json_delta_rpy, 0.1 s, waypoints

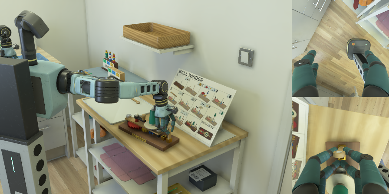R 193 -627 885, 2 -20 -98, -91 40 -10, 11, tips 18 -14 131, 19 13 131, -19 6 131, -19 -8 131. L 301 370 1046, 0 0 -100, 0 -100 0, 112, tips 19 66 131, 19 -66 131, -19 -66 131, -19 66 131. Base. Camera -1065 -976 1620, 86 31 -40, 34 -94 0

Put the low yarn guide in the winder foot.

{"right": {"position": {"x": -0.7, "y": 2.0, "z": -5.5}, "rotation": {"roll": -0.6, "pitch": -0.2, "yaw": 0.0}, "grip": 0.00, "thumb": {"thumb_x": 0.0, "thumb_y": 2.7, "thumb_z": -0.9}, "index": {"index_x": 0.0, "index_y": -4.4, "index_z": -1.3}, "middle": {"middle_x": 0.0, "middle_y": -2.5, "middle_z": -1.1}, "ring": {"ring_x": 0.0, "ring_y": 2.4, "ring_z": -1.3}}, "left": {"position": {"x": 0.5, "y": -0.1, "z": -0.1}}, "base": {"forward": -0.1, "left": -0.2, "turn_left": 0.0}}
